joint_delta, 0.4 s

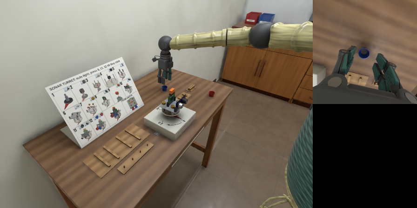R joints 77 23 90 57 82 79 18, 956 -152 81, 0 0 -100, 29 -96 0, 58. Torso joints 838. Base. Camera 137 490 648, 66 -46 -59, -58 -82 0

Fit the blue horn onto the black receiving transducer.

R478484491469495472490500 B500500500
